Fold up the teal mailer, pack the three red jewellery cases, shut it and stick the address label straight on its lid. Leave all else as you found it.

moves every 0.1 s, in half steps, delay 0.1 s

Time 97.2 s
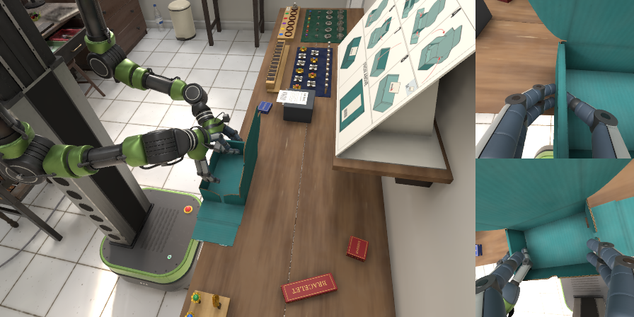C550 R474667385540590515464531412093t500445645i512555646m488555647e360628366 L487690423568571481473500404004t500516644i512495646m488496646e376626479

R429496353531500486500t500513500i500488500m500488500
R429508353530506482500t500512500i500488500m500489500
R430522354531514484500t500505500i500495500m500496500 L497498499
R431546363527522493500t500503500i500495500m500495500 L495498497
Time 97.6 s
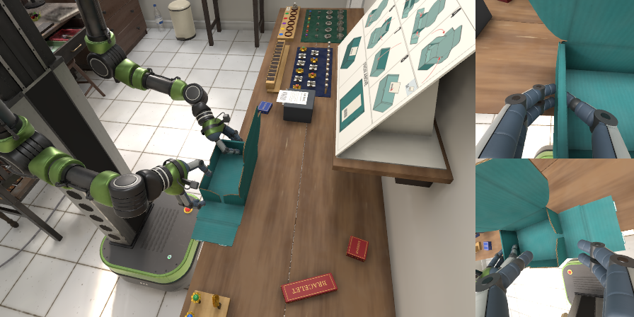C550 R462667361547583530467548419066t500459645i512541647m488543647e355627372 L487691423568571481473500404004t500516644i512495646m488496646e376626479

R436568372523526507500t500503500i500498500m500497500 L494498496
R439586381521528519500t500513498i500491499m500491499
R442598386521530527500t500503500i500498500m500498500
R447596399520526529500t500498500m500499500
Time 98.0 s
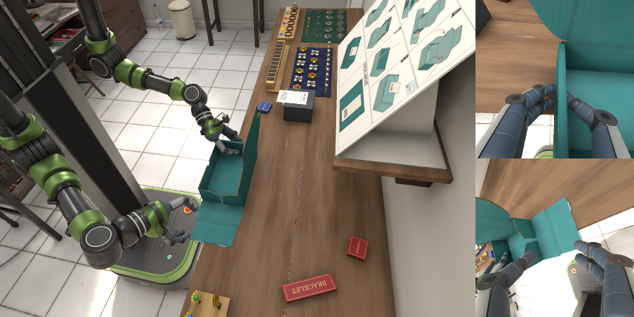C550 R452677341549580535455557431053t500466645i512536646m488537646e360627374 L486690422568571481473500404004t500516644i512495646m488496646e376626480

R456582415519522525500t500494501i500503500 L498500501
R468558441512514519500i500502500
R481532466
R489512487502504506500
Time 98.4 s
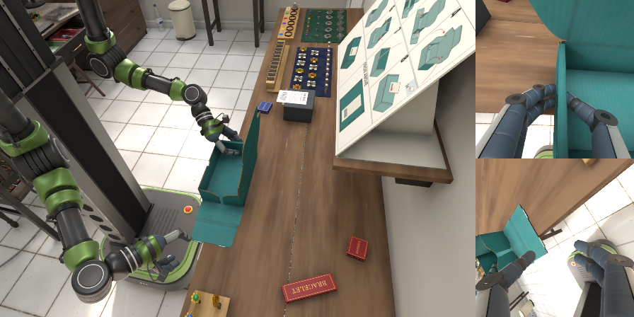C550 R446689329543582538441557443059t500462645i512538646m488537647e367628367 L486691422568571481473500404004t500516644i512495646m488496646e376626480

hold
hold
hold
R499526503
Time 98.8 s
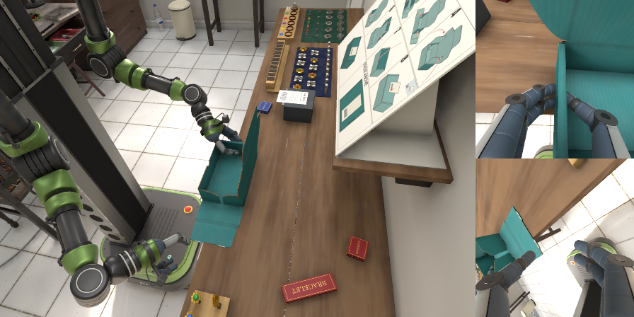C550 R445691327541583538439556444059t500461646i512538646m488537647e368628366 L486691422568571481473500404004t500516644i512495646m488496646e376626480

R499552504
R500574506
R498580507
R498582507
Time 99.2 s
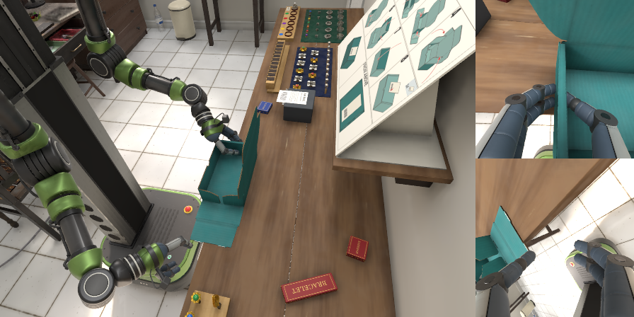C550 R445698327541583538439556444059t500461646i512538646m488537647e369628364 L486691422568571481473500404004t500516644i512495646m488496646e376626480

R499580511500502500500
R509562527
R516536543500500500500
R517488539500494500500 L498498501502500499500
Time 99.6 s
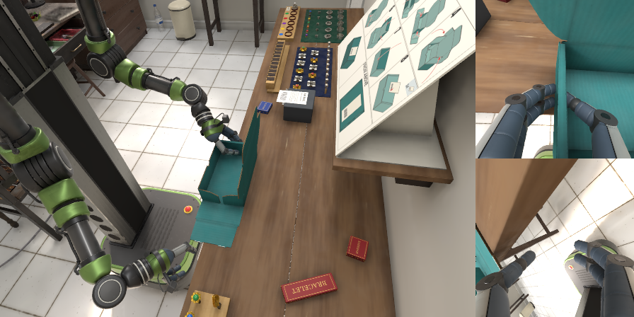C550 R446712330542583538438556445059t500461646i512538646m488537647e372628359 L486691422568571481473500404004t500516644i512495646m488496646e376626480

R514446523499486498500 L498498501504500499500
R514416510501478496500 L498498501506500498500
R516408512501470496500t500498500 L497498499508500498500t500479490i500517492m500518491
R521404514498466494500 L497498497508500498500t500476488i500519490m500520489
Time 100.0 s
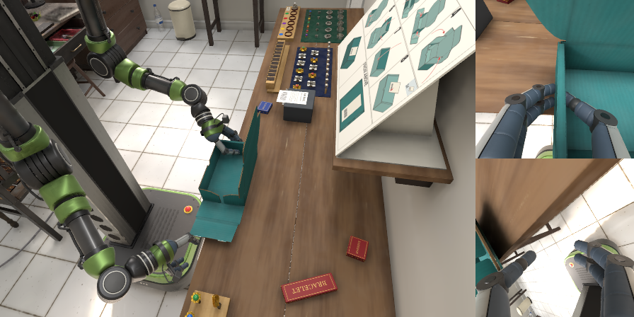C550 R448704334540582541444557440058t500462646i512538646m488537647e371628361 L486691422568571483473503404004t500516644i512495646m488496646e376626480

R525406519498464494500 L497498497508500498500t500474486i500521488m500522488
R528410529496466493500t500498500 L497498499508500498500i500522488m500521488
R532416540494468494500 L497498499508500498500
R535420550491470492500 L497498499508502498500
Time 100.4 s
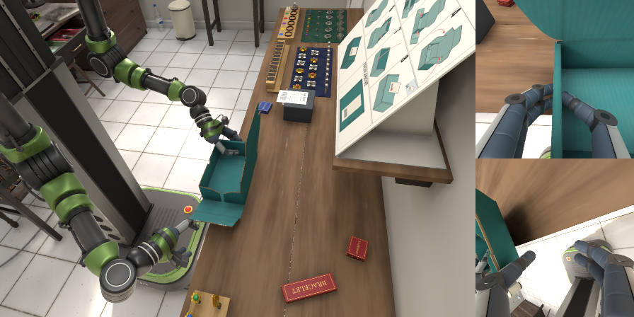C550 R453689337534582547458558430059t500461645i512538646m488537647e372628360 L486690422569571486474507404003t500515644i512494646m488496646e377626481

R537426555491474490500 L497498499508502498500
R539434563489474491500 L498500501508502498500
R544444570489476491500 L498500501508500498500
R545452574487476492500 L497500499508500499500i500524487
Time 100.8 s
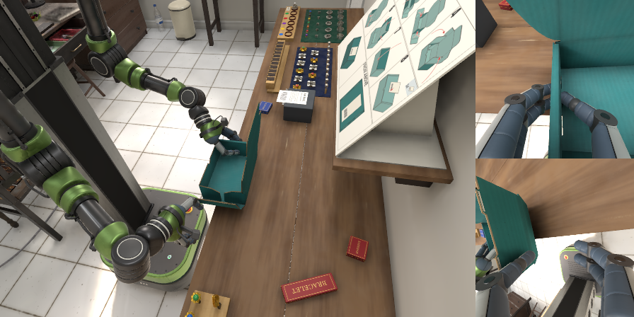C550 R459677346530583547472555421060t500461645i512538646m488537647e372628361 L486690422570570489473512404003t500515643i512493646m488496646e377626481

R543460574487478492500 L497498499508500499500
R530472555489484493500
R516484531
hold
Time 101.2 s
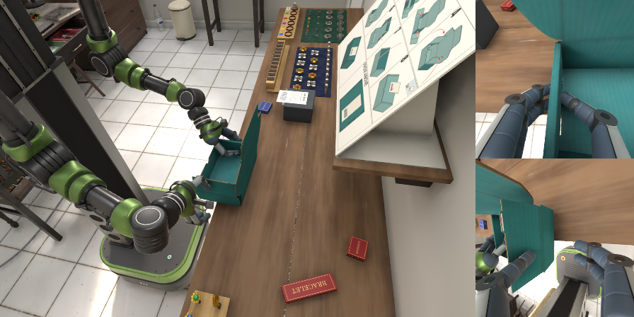C550 R465672356528585544484550415060t500461645i512538646m488537647e373628362 L486690422570570492474515405003t500515643i512493646m488496646e377626481

hold
hold
R511506513493498490500t500503500i500496500m500496500
R522512529481498479500t500505500i500495500m500495500
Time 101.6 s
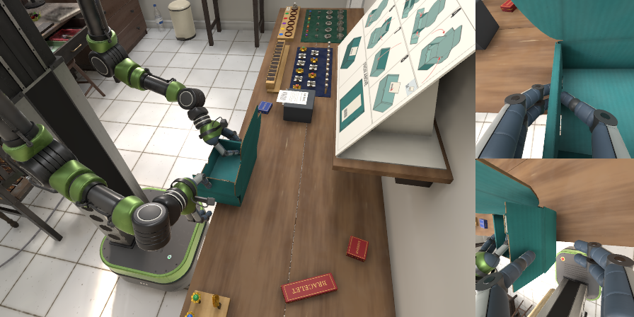C550 R466671357529585544485549414059t500461645i512538646m488537647e374628362 L486690422571570492474515405003t500515643i512493646m488496646e377626481

R528518541472500473500t500505500i500495500m500495500
R526520548468502472500t500504500
R523520551469506474500t500513497i500490498m500490498 Lt500478490i500522488m500519490
R520522555467510477500t500499500i500499500m500499500 Lt500476488i500524486m500521488
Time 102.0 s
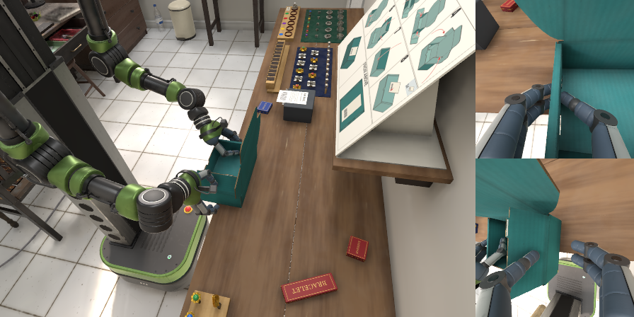C550 R471674363540586531491538408046t500469645i512533646m488532647e369628365 L486690422571570492474516405003t500515643i512494646m488496646e377626481

R514530550464514478500
R512538543462516479500t500488503
R507542534461518477500t500488503
R501546523461520477500t500491502
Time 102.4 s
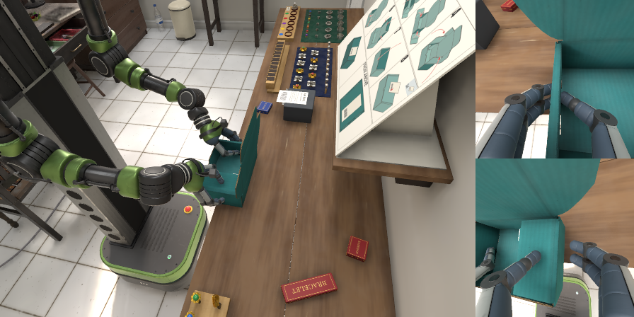C550 R474679370552585511487520403046t500468645i512532646m488531647e360628368 L486690422571570492474516405003t500515643i512494646m488496646e377626481

R495550512462520474500
R492550501467520475500t500498500
R492538496477514480500t500501500
Rt500502500
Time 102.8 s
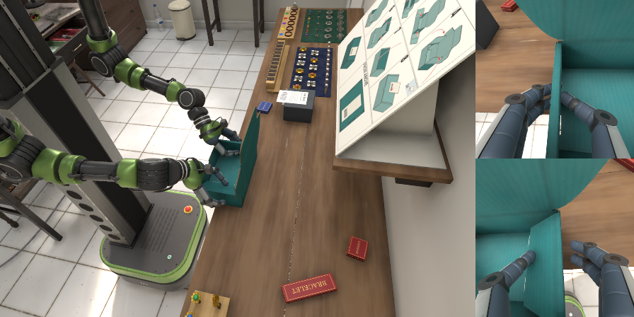C550 R474686371563577488478503403053t500462646i512532646m488531647e352627367 L486690422571570492474515405003t500515643i512494646m488496646e377626481

Rt500503500
Rt500504500
hold
Rt500504499
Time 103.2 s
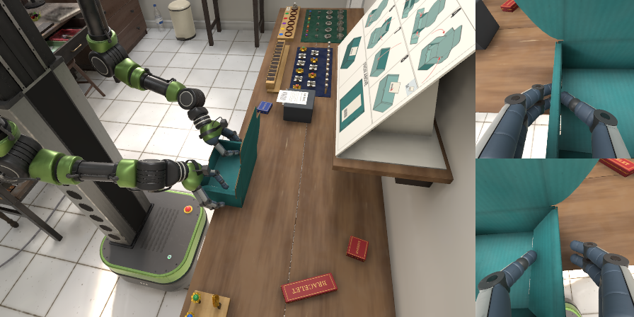C550 R474688371565574484476500403051t500464646i512532646m488531647e349626366 L486690422571570492474515405003t500515643i512494646m488496646e378626481

Rt500504499
hold
Rt500501500i500495500m500495500
R497500499
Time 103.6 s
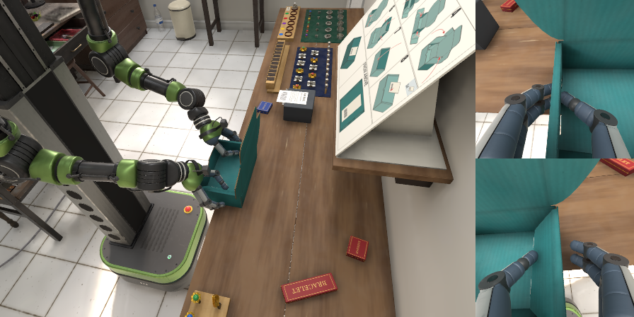C550 R474688371565574484476500403049t500465646i512532646m488531647e349626366 L486690422571570492474515405003t500515643i512494646m488496646e378626481

R495502497499500498500m500495500
R494502496i500495500m500495500
R494504496499502496500t500501500i500495500m500495500
R494504496m500495500 Lt500476488i500525485
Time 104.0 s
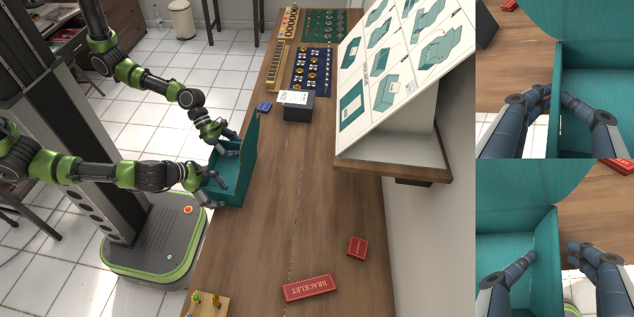C550 R473689370565574484476500403044t500464646i512526646m488525647e349626367 L486690422571570492474515405003t500515643i512494646m488496646e378626481

R494504496t500501500i500495500m500495500
R494504496499502498500i500495500m500495500
R494504496t500501500m500495500
R494504496497500497500i500495500m500495500
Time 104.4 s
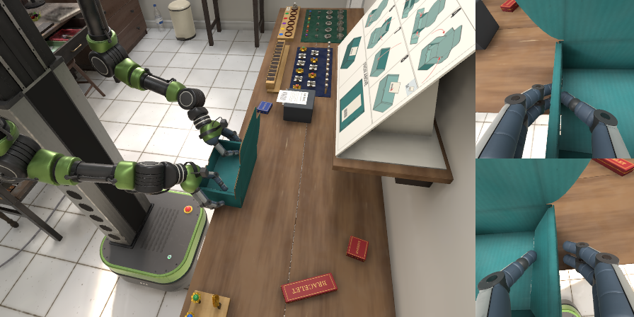C550 R473689370566573483475501403039t500464646i512520646m488519647e348626367 L486690422571570492474515405003t500515643i512494646m488496646e377626481

R494504496497500497500i500495500m500495500
R494504496t500501500m500495500
R494504496499502498500i500495500m500495500
R495504497499502498500i500495500m500495500
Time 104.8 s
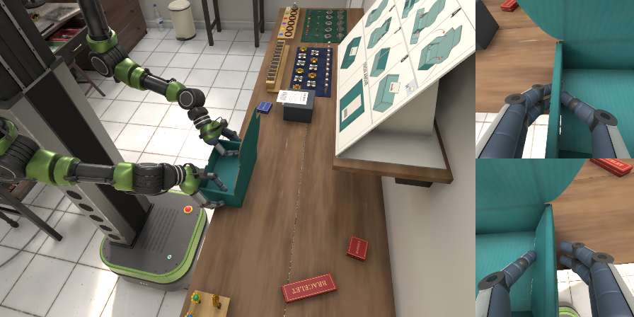C550 R472690369567572482474500403034t500463646i512515646m488514647e347626367 L486690422570570492474515405003t500515643i512494646m488496646e377626481

R495504497i500495500m500495500
R495504497499500498500i500495500m500495500
Ri500495500m500495500
R497500499i500495500m500495500
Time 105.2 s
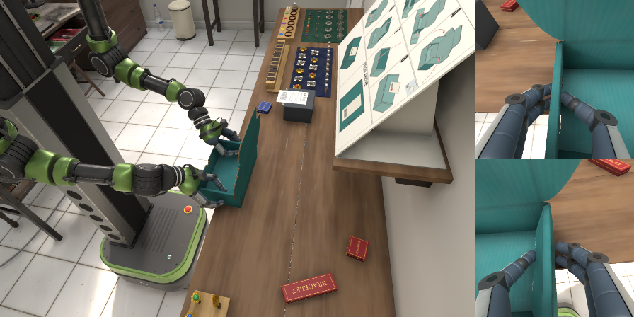C550 R472690369568571482474500404028t500463646i512510647m488508647e347626367 L486690422570570492474515405003t500515643i512494646m488496646e377626481

Ri500498500m500499500
Rt500509498i500495497m500495497
Rt500522494i500488493m500487492
Rt500532489i500481489m500479488
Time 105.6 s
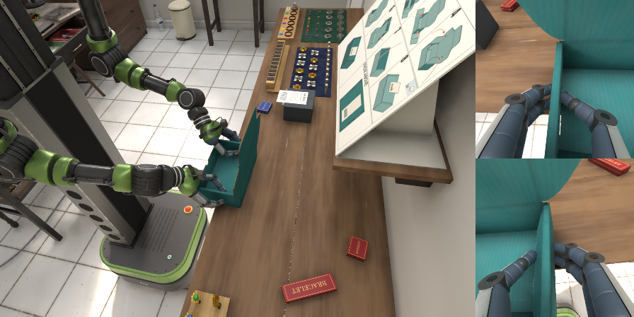C550 R472690368568571482474500403024t500464646i512506646m488505647e347626367 L486690422570570492474515405003t500515643i512494646m488496646e377626481

R500498500t500526491i500484491m500482490
Rt500521494i500485493m500484492 Lt500477489m500522487
Rt500521494i500483492m500482491
Rt500515496i500486494m500485493
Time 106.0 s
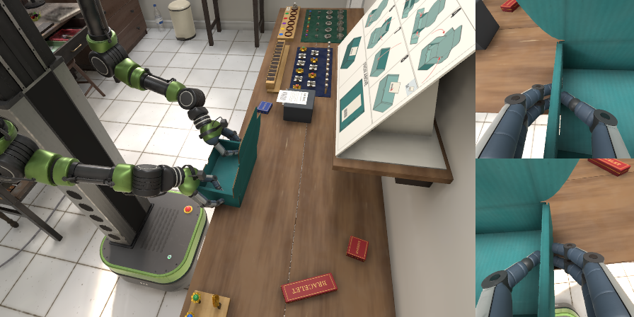C550 R472691368568571481474500404010t500475643i512502644m488501644e347626367 L486690422571570492474516405003t500515643i512494646m488496646e377626481

Rt500515495i500485492m500484491
Rt500515494i500484491m500483490
Rt500516493i500483490m500482489
Rt500520492i500480489m500478488
Rm500478489 Lt500478490m500521488
Rm500479489 L497500499496502499500t500489496i500512494m500511495
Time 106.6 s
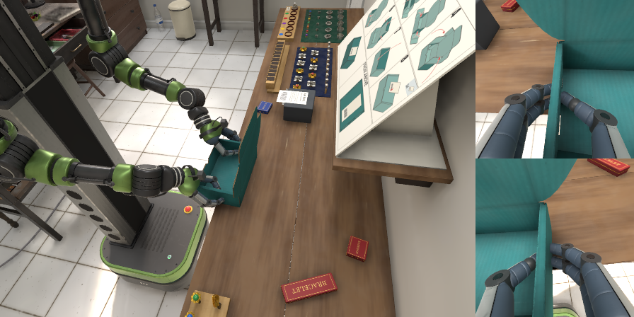C550 R472691368568571481474500404003t500479643i512499643m488499644e347626367 L486690422571570492474516405003t500515643i512494646m488496646e377626481

Rm500479488 L497500499490502501500t500501500i500500501m500501500
Ri500481489 L498500501486502502500t500502500i500499500m500499500
L499500503485500505500t500503500i500498499m500498499
L499500503483500506500t500504500i500497499m500498499
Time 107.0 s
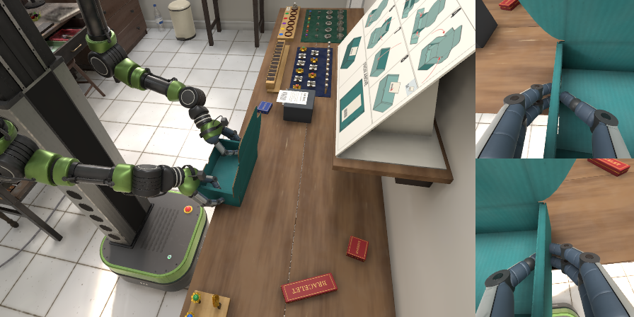C550 R472691368568571481474500404003t500478643i512498644m488498645e347626367 L486690422570570488473511404008t500517644i512491647m488492647e377626481

L499500504482500504500t500510501i500487499m500488499
Rt500519493i500484491m500482490 L498478501485500505500t500518501i500477499m500478499
Rt500513496i500488494m500487493 L496442495492502507500t500525502i500472500m500469499
L492410488498504507500t500528501i500472500m500469500
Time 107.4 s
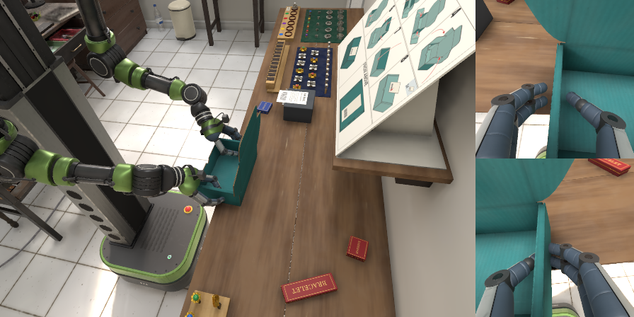C550 R472690368568571481474500403003t500477643i512498644m488497645e347626367 L486689422568571482473501404036t500530645i512476646m488478646e376626480

L491394484501504508500t500529500i500473500m500471500
L489408480499502511500t500527500i500473500m500474500
L491436478496498514500t500522500i500473500m500473500
L491462473493496517500i500484501m500484501
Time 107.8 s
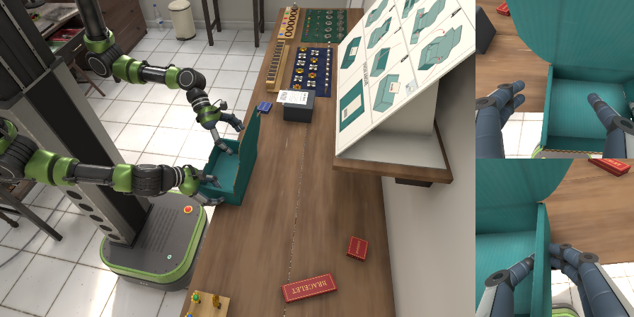C550 R472690368568571482474500403004t500476644i512498644m488497645e347626367 L485674419564575480471499404106t500565646i512442647m488442647e375626481

L491478471490496520500t500507499i500489499m500488499
L493482471490496520500m500496500
L490484470488496523500
L490484470490494522500m500499500
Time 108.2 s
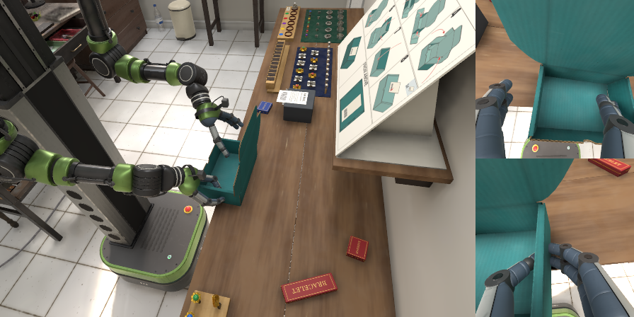C550 R472690368568571482474500403004t500476644i512498644m488497645e347626367 L484670415556580478474491404126t500575645i512427647m488426647e378626480

L490484470490494522500i500499500
L493484471490494522500
L493484471490494522500
L492486469492496521500
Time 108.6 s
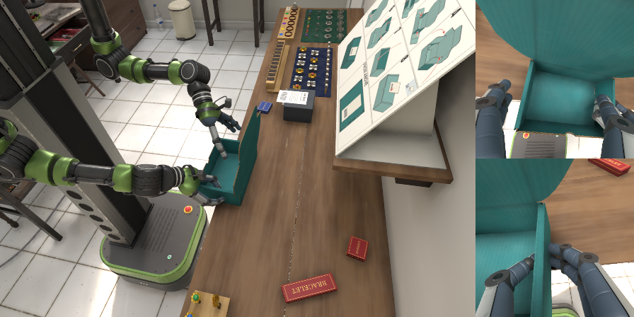C550 R472690368568571482474500403004t500476644i512498644m488497645e347626367 L482668410546585475479483404126t500575645i512426646m488426647e382627479

L491486467492496521500
L492492463492496521500
L495496458494496521500
L496504455495496516500
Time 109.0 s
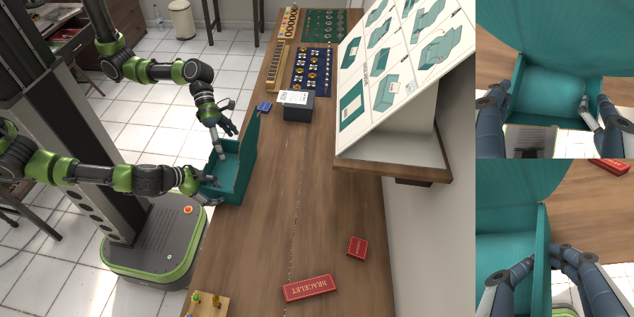C550 R472690368568571482474500403004t500476644i512498644m488497645e347626367 L481666404536589472484477404126t500575645i512426646m488426647e387628477

L500512454
L502520455497498505500
L502524455
L503526457
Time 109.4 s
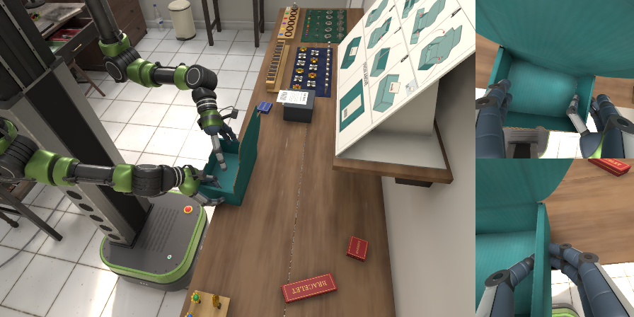C550 R472690368568571482474500403004t500476644i512498644m488497645e347626367 L481668396531591471487474404126t500575645i512426647m488426647e392628474

L502530460
L501534464
L498540473
L496540480
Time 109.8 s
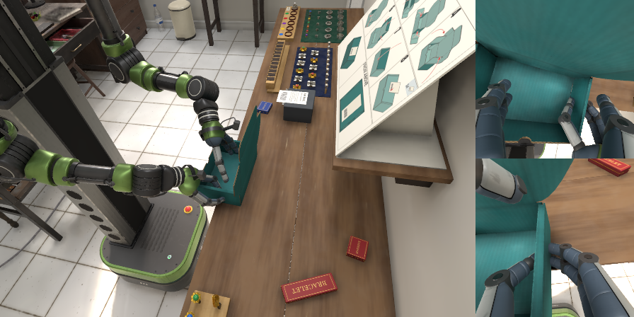C550 R472690368568571482474500403004t500476644i512498644m488497645e347626367 L482674390531591471487474404126t500575645i512426647m488426647e395628472

L496534489
L496524493
hold
hold
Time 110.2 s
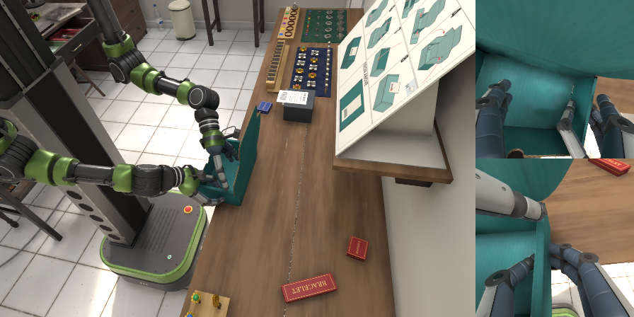C550 R472690368568571482474500403004t500476644i512498644m488497645e347626367 L481679388531591471487474404126t500575645i512426647m488426647e396628471

hold
hold
Rt500512496i500491495m500488494 L501508502
Rt500509497i500493496m500491495 L502516506500498500500
Rt500506498i500495497m500493496 L502524506
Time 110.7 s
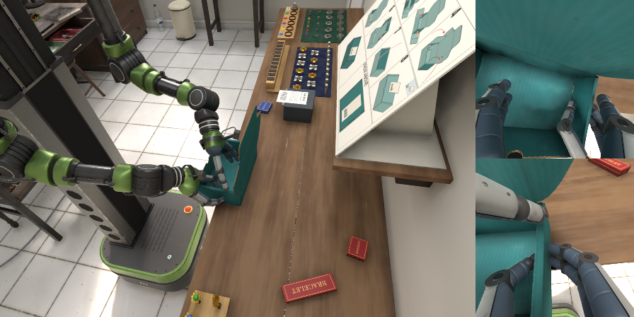C550 R472690368568571482474500403004t500476644i512498644m488497645e347626367 L481680388531591471487474404126t500575645i512426647m488426647e396628471

Rt500504499i500496498m500494497 L501526508
Rt500504500i500498499m500495498 L501528508
Rt500503499m500497498 L501530510t500499501
Rt500505499i500497499m500495498 L501532510
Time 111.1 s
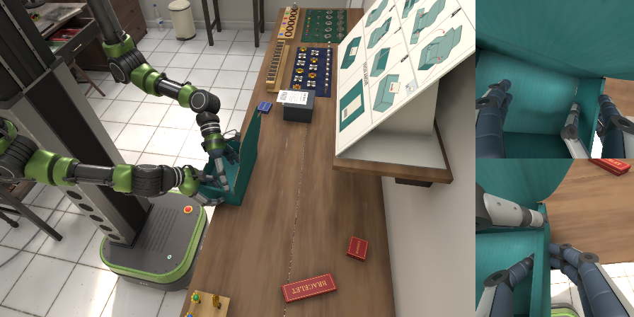C550 R472691368568571482474500403006t500475644i512498644m488497645e347626367 L482683389531590471488473404126t500578644i512426647m488426647e396628471

Rt500506499i500496499 L501536510t500494503
Rt500504499i500496499m500496498 L501536510t500490505
Rt500503500m500496498 L499536509t500486506
L498532507t500483508
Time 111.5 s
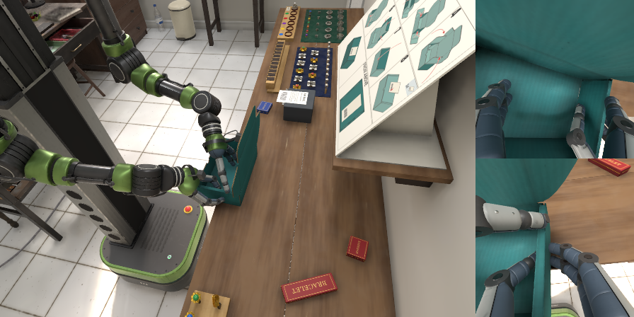C550 R471691368568571481474500403006t500475645i512499645m488498645e347626367 L482686390531589467488470405126t500586640i512426647m488426647e396628471

Ri500497498 Lt500479509
Rt500504499i500496498 Lt500476511
L496522501t500474511
Ri500496499 L494504496t500472512
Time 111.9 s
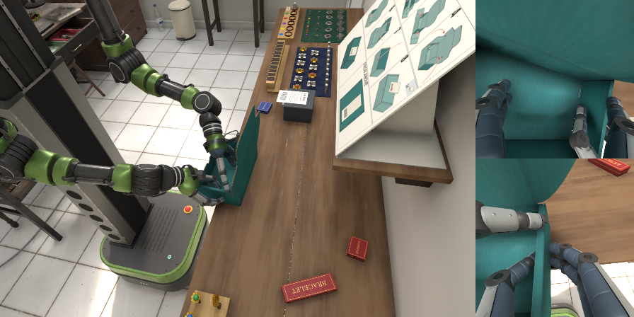C550 R471690368568571481474500403006t500475645i512498645m488498645e347626367 L483687390531588466488468406126t500587639i512426647m488426647e396628472

L493482490t500470512
L496462493t500470511
Rt500505499i500496498 L498452501t500473508
Rt500507498 L500460506
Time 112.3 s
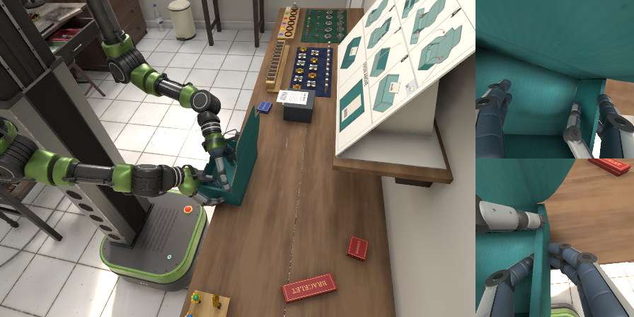C550 R472691368568571482474500403006t500474645i512497645m488497645e347626367 L482683389531589467488470405126t500572647i512426647m488426647e396628472

Rt500505499i500498499m500498499 Lt500499500
Lt500516495
Lt500519494
Ri500497498 Lt500515495
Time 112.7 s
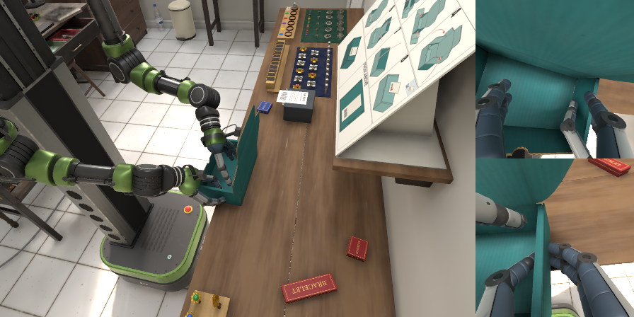C550 R472690368568571482474500403006t500474645i512498646m488498645e347626367 L482679390531591471488473404117t500560650i512426647m488426647e396628472

hold
Rt500510497i500493496m500493497 L521486500500498500500t500494499i500509500m500509500
Rt500517494i500488493m500488494 L559460502500494500500t500489500i500512500m500512500
Rt500520493i500486492m500486492 L593440516501494497500t500489500i500511500m500511500
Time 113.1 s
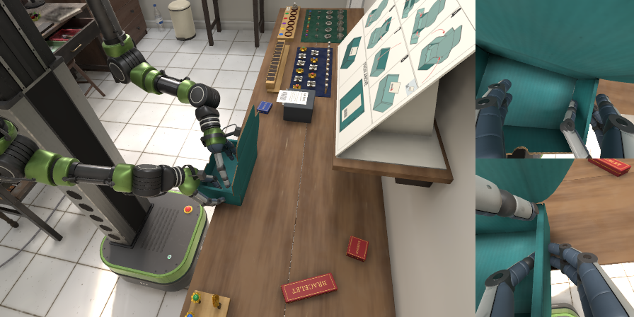C550 R472690368568571482474500403006t500475645i512498645m488497645e347626367 L483678389531591471488474404126t500573646i512428647m488428647e396628471

Rt500519493 L606432542507496496500t500490499i500511499m500511499
Ri500486492 L594438577512500492500t500489500i500511500m500511500
Rt500521492i500484491m500485492 L573448609515504489500t500489500i500511500m500511500
Rt500524490i500482489m500484490 L552460635519508488500t500488500i500512500m500512500
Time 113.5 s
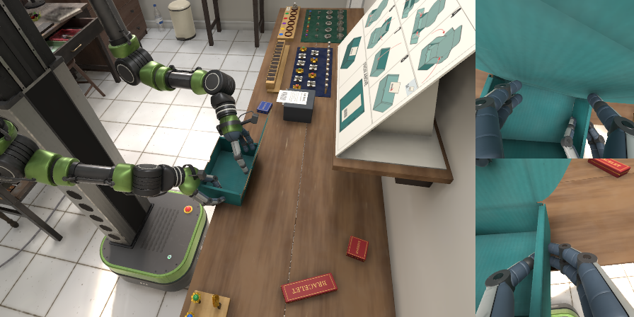C550 R472690368568571482474500403004t500476644i512497645m488496645e347626367 L496670393533591474490476404101t500560646i512442647m488442647e405627467

Rt500527488i500480488m500482489 L536470646521510487500t500488500i500512500m500512500
Ri500480487 L529474650524512488500t500499500i500501500m500501500
L524476652524512490500t500490500i500507500m500507500
L522478640523510493500t500478497i500516498m500516498
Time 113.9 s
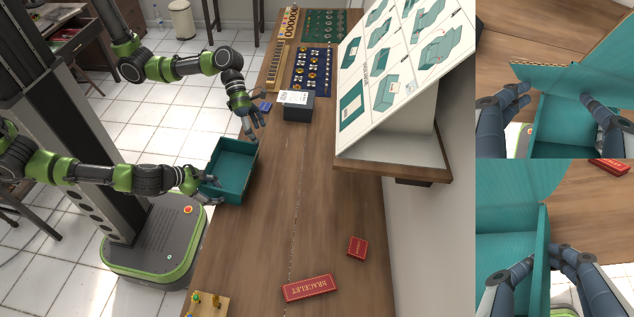C550 R472690369568571482474500404003t500476644i512497645m488496645e347626367 L506663417538590481483487402075t500548645i512456647m488456647e406627469

L517482618519508494500t500465493i500526496m500526496
R508500498 L510488585513506496500t500502500i500499500m500499500
R525498492 L503494547t500515502
R542498487t500524490i500482489m500483490 Lt500519503
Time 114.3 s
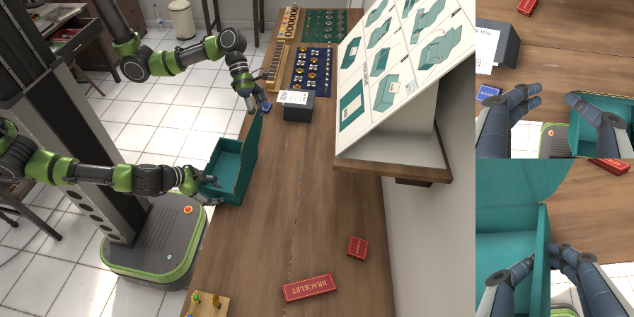C550 R472691368568571481474500404003t500476644i512497645m488496645e347626367 L509660437541590489477498403034t500524642i512473645m488472645e407627471

R551498483t500518494i500486492m500488493
R555498482t500521492i500484491m500486492
R554498485t500520493i500485491
R553498483500502500500t500522491i500483490m500483490 L498498501i500499500
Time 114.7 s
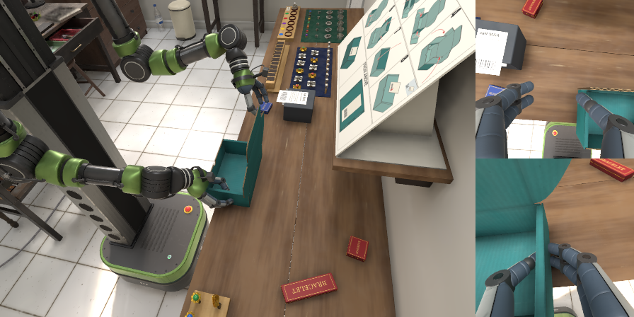C550 R479691366568571482474500403004t500476644i512497645m488497645e354627367 L510659439541590490476500403065t500542645i512460646m488460646e407627471

R553498483t500525489i500481488m500481488
R553498483t500524490m500482489
R553498483t500519493i500485491m500486492
R550498486t500518494i500486492
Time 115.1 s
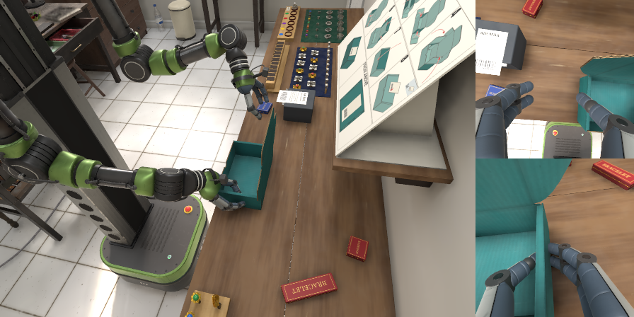C550 R488691363568571481473500404003t500476644i512497645m488497645e363628366 L510659439541591490476500403066t500542645i512459646m488460646e407627471

R541496489
R529498491t500521492i500484490m500484491
Rt500524490i500482488m500482489
Rt500526488i500480487m500480487
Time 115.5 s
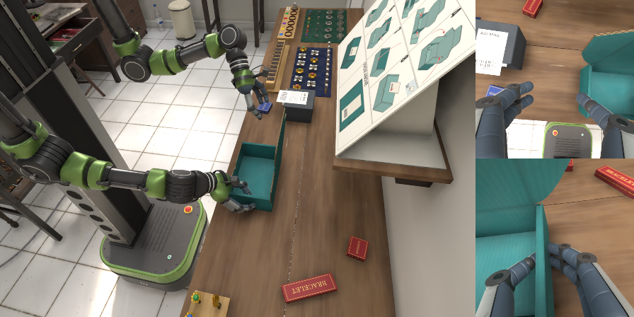C550 R496690361568571481473500404004t500476644i512497645m488497645e370628365 L510659439541591490476500403066t500542645i512459646m488460646e407627471

R500498500
Rt500521492i500484490m500484490
Rt500517494i500486492m500487492
B501500500
